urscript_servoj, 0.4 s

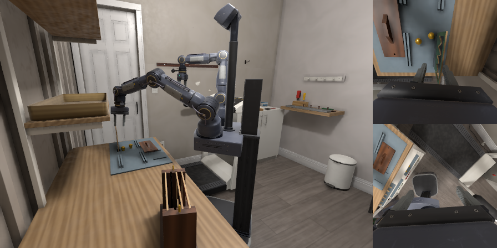R joints -1 5 15 94 -21 87 18, 388 -219 395, 0 0 -100, 0 -100 0, 110. L joints -3 60 -2 47 -25 71 144, 672 223 174, 8 8 -99, 70 71 11, 42. Torso joints 585. Base. Camera -165 1108 471, 35 -90 -25, -93 -36 0
servoj([-0.0217, 0.0864, 0.2613, 1.6352, -0.3583, 1.5266, 0.3192]) # right
rq_move(0) # right
servoj([-0.0541, 1.0523, -0.0328, 0.8128, -0.4288, 1.2371, 2.5205]) # left
rq_move(157) # left
set_torso([0.585])
set_base([0.000, 0.000, 0.0000])

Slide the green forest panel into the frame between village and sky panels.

servoj([-0.0216, 0.0875, 0.2612, 1.6343, -0.3584, 1.5269, 0.3191]) # right
servoj([-0.0505, 1.0620, -0.0358, 0.8055, -0.4304, 1.2290, 2.5176]) # left
set_base([0.000, 0.000, -0.0002])
